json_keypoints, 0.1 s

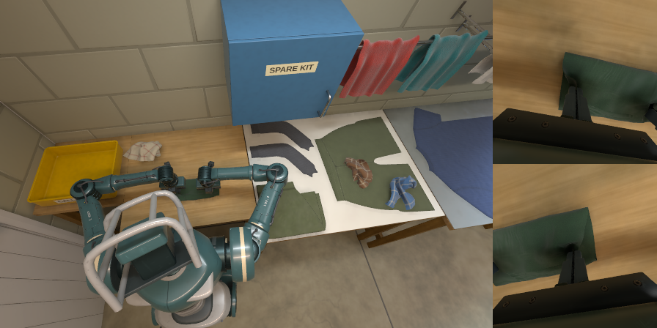R 393 -82 31, 9 1 -100, 1 -100 -1, 2. L 404 83 32, 8 1 -100, 1 -100 -1, 1. Base. Camera -56 -201 1080, 49 -6 -87, -9 -100 2
{"right": {"points": [381.5, -82.4, 150.3, 392.7, -70.6, 30.9, 393.0, -92.6, 30.8]}, "left": {"points": [393.6, 82.3, 151.7, 403.7, 72.9, 32.0, 403.4, 93.9, 32.2]}, "base": [0.0, 0.0, 0.000]}

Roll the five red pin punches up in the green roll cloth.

{"right": {"points": [385.6, -82.0, 161.7, 396.7, -70.4, 42.3, 397.0, -92.4, 42.2]}, "left": {"points": [398.1, 81.7, 162.9, 408.2, 72.7, 43.3, 407.9, 93.1, 43.4]}}
